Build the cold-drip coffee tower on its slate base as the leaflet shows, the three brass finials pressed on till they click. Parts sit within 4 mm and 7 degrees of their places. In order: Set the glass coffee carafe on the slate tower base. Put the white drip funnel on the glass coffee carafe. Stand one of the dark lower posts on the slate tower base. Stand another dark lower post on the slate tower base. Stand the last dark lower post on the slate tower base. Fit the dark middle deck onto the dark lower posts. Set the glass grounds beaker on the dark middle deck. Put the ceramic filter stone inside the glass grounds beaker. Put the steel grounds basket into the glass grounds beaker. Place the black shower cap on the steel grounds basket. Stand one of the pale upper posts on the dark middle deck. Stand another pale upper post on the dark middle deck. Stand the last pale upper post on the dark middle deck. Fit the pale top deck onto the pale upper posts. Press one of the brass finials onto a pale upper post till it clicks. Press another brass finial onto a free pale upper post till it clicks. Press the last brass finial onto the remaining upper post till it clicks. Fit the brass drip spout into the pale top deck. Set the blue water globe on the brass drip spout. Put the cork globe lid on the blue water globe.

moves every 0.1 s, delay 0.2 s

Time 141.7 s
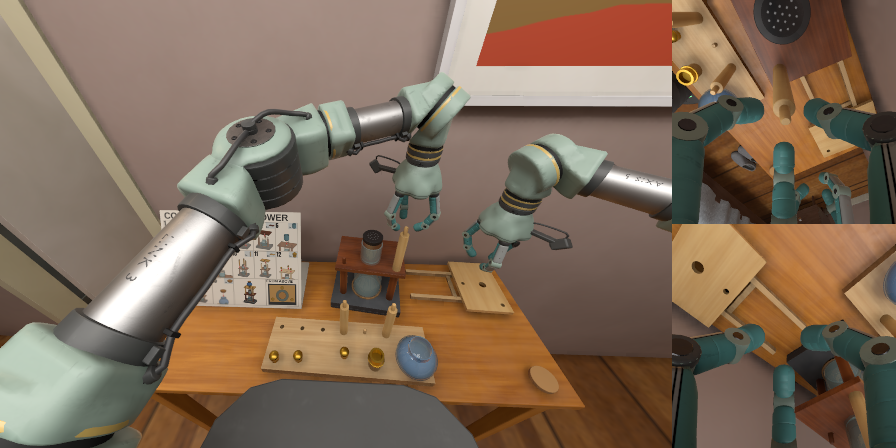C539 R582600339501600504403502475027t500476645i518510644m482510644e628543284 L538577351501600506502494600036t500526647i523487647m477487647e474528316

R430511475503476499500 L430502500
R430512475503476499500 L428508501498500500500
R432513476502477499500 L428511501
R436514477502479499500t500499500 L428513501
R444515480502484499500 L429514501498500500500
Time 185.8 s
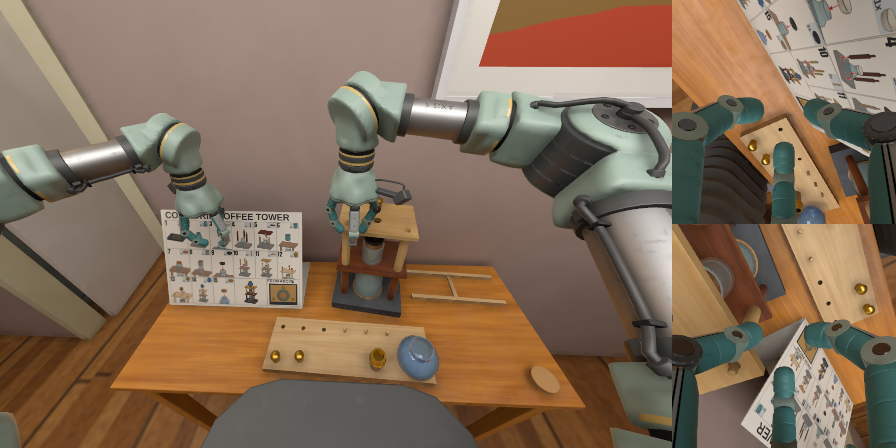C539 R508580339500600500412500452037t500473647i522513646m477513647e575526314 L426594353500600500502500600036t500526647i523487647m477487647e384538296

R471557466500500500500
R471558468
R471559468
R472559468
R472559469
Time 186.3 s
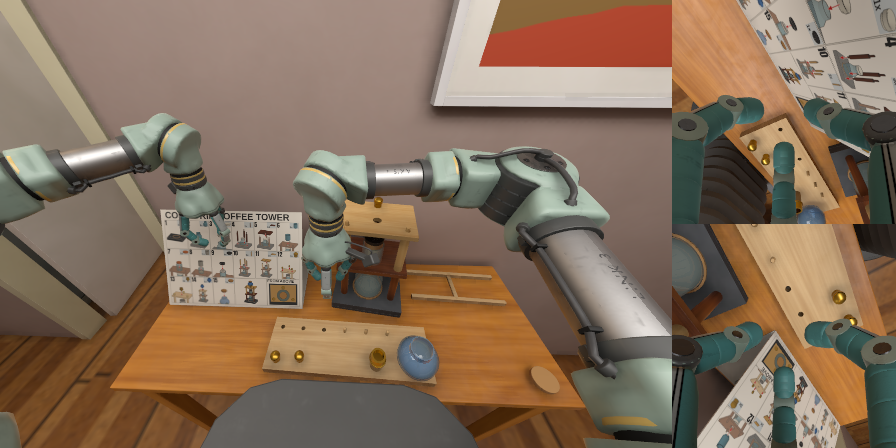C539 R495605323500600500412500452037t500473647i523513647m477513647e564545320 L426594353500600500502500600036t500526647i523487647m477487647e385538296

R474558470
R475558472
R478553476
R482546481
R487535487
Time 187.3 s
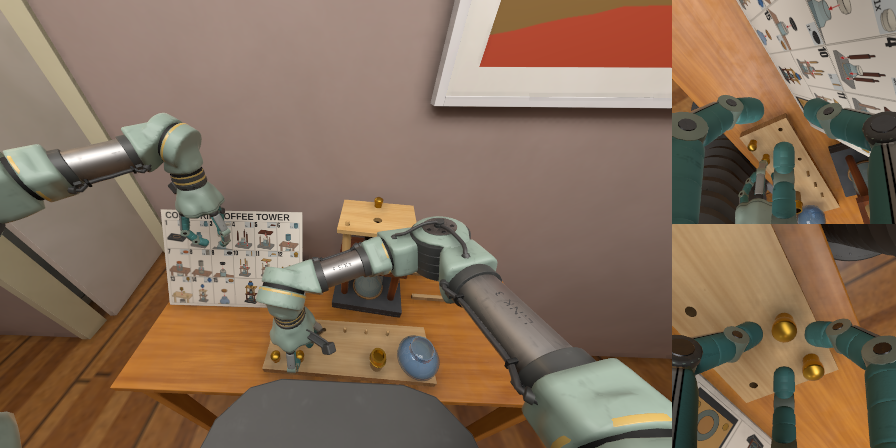C539 R479642307500600500412500452037t500473647i523513647m477513647e547570319 L427594353500600500502500600036t500526647i523487647m477487647e385538296

hold
R501507500
R501515500
R501520500
R501517499t500504500i496498500m504498500
R501511499t500512500i490494500m510494500
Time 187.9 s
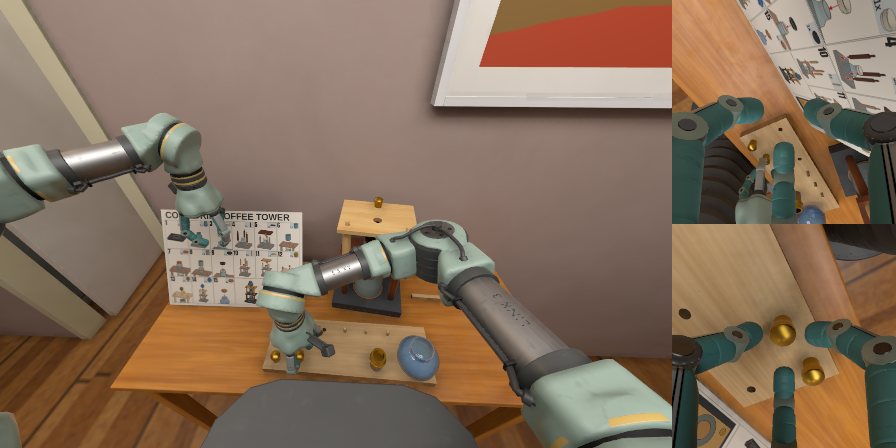C539 R479646307500600500412500452037t500473647i523513647m477513647e547573319 L427594353500600500502500600036t500526647i523487647m477487647e385538296

Rt500510500i492496500m508495500
R501502499t500510496i488493494m512493494
Rt500520488i474485482m526485482
Rt500531478i463479466m538478466
Rt500532477i462479465m539478464
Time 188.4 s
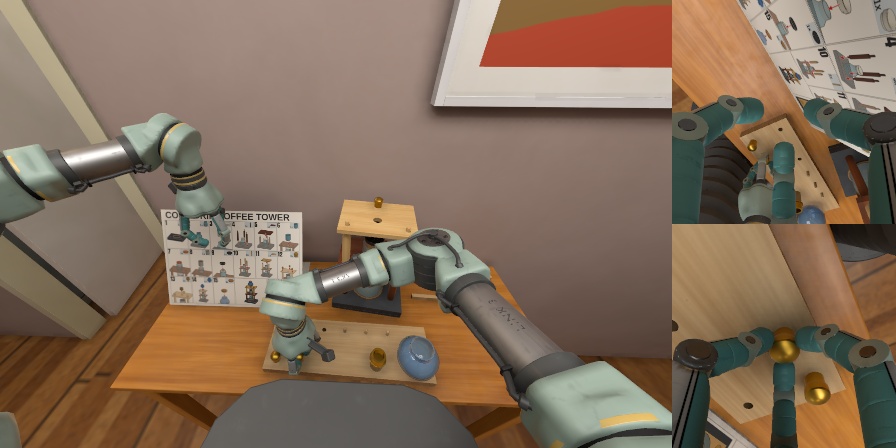C539 R479650307500600500412500452018t500483646i515508645m485509646e547576318 L427594353500600500502500600036t500526647i523487647m477487647e385538296

Rt500527482i467481472m534480471
Rt500522487i472484479m529483478
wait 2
R502493499
R503484499
R509470500
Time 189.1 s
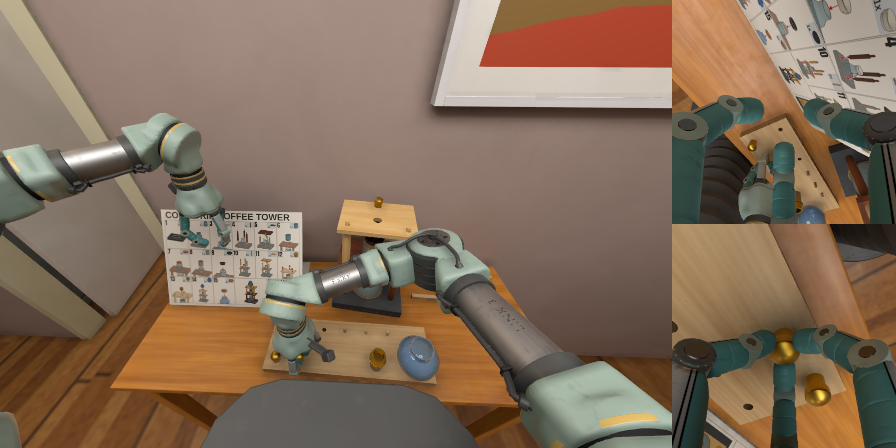C539 R479650307500600500412500452016t500485645i514508645m486509645e547576318 L427594353500600500502500600036t500526647i523487647m477487647e385538296

R516456503
R526447507
R534443513
R538443517
R541444521t500524485i469483476m531482475
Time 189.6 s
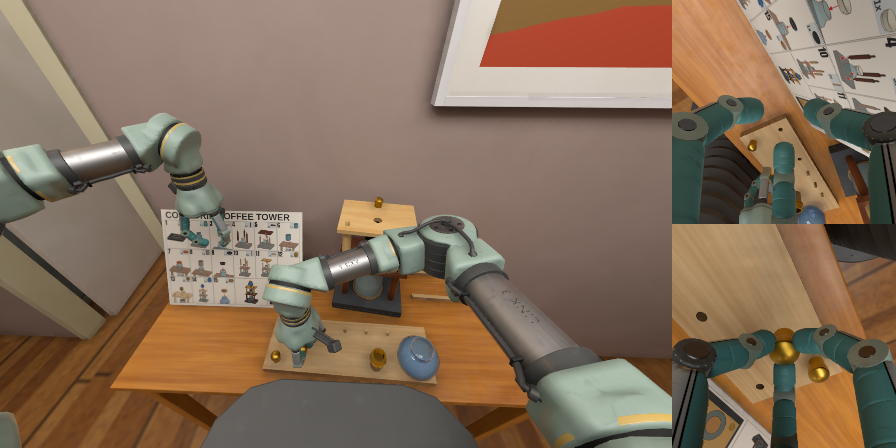C539 R484636309500600500412500452016t500485645i514508645m486509645e555564321 L427594353500600500502500600036t500526647i523487647m477487647e385538296

R541446523
R542447524t500522487i471484479m529483478
R542447524
R542447524
R542447524500501500500
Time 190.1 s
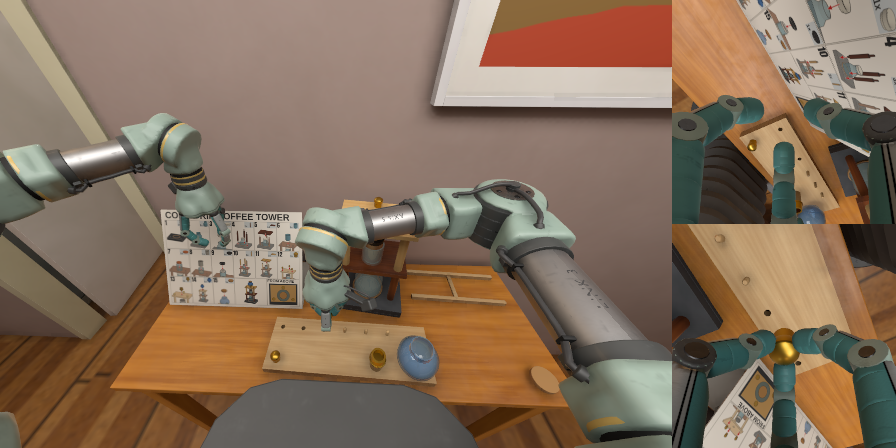C539 R499616317500600500412500452016t500485645i514508645m486509645e569551320 L426594353500600500502500600036t500526647i523487647m477487647e385538296

R542447524
R542447525
R542448525
R542449525
R543450526
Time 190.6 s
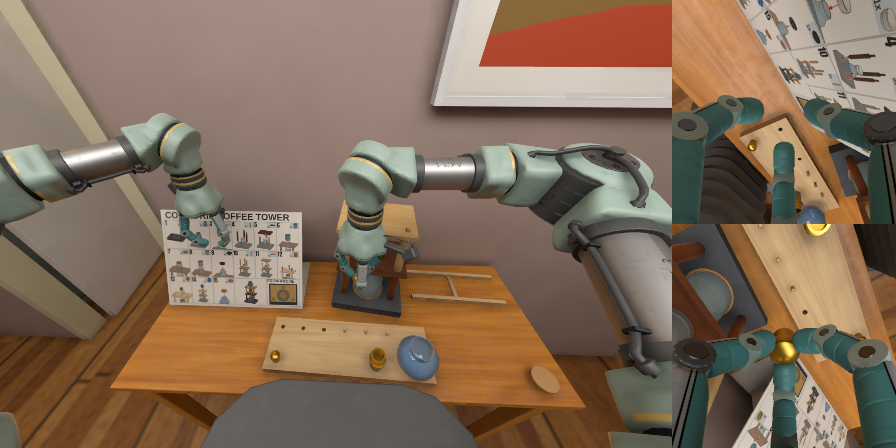C539 R515595327500600500412500452016t500485645i514508645m486509645e585536314 L426594353500600500502500600036t500526647i523487647m477487647e384538296

R544455529
R544463533
R541475534
R536488532
R528497526
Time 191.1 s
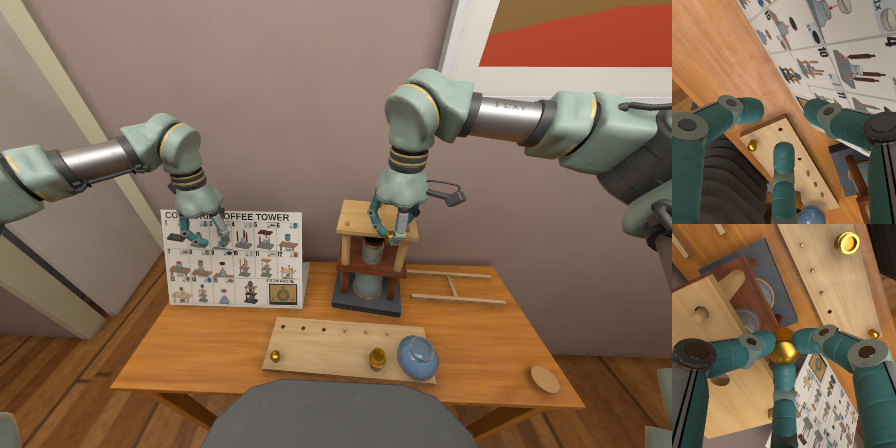C539 R534575341500600500412499452016t500485645i514508645m486509645e595522305 L426594353500600500502500600036t500526647i523487647m477487647e384538296

R519502518
R511503510
R505502504
hold
hold
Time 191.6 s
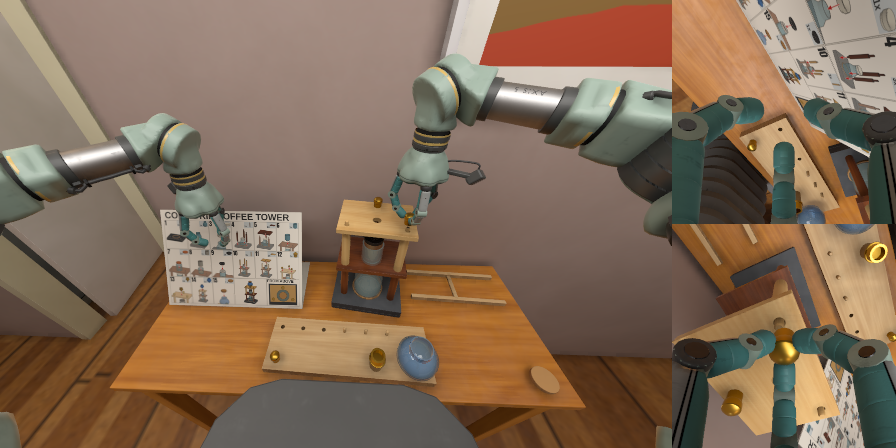C539 R543574350500600500412499452016t500485645i514508645m486509645e597522304 L426594353500600500502500600036t500526647i523487647m477487647e384538296

R501499499
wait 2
R501501498
R502503497
R502505497
R501505498
